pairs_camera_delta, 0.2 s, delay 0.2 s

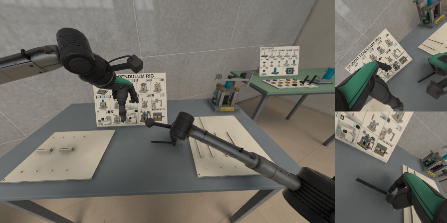R 31 138 512, -7 81 58, 18 -56 81, 0, tips 15 37 124, 16 56 125, 7 45 63, -10 42 56, -22 42 51. L -137 -12 403, 3 81 58, -10 58 -81, 96, tips 15 10 124, 23 -104 125, 6 -105 125, -10 -41 64, -22 -39 59. Base. Head 6 21. Camera 1209, -3 -82 -57

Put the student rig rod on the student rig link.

R: position x=-1 y=-26 z=-8 rotation rx=+0.0 ry=-6.4 rz=+7.8 thumb thumb_x=+3 thumb_y=+23 thumb_z=-10 index index_x=+4 index_y=-23 index_z=-11 middle middle_x=+0 middle_y=+0 middle_z=+1 ring ring_x=+0 ring_y=+0 ring_z=+0 little little_x=+0 little_y=+0 little_z=+1 | L: position x=+21 y=-35 z=-11 rotation rx=+0.0 ry=+4.8 rz=+3.4 grip=-33 thumb thumb_x=+0 thumb_y=-21 thumb_z=+1 index index_x=+0 index_y=+17 index_z=+1 middle middle_x=+0 middle_y=+20 middle_z=+0 ring ring_x=+0 ring_y=+1 ring_z=+2 little little_x=+1 little_y=+1 little_z=+1
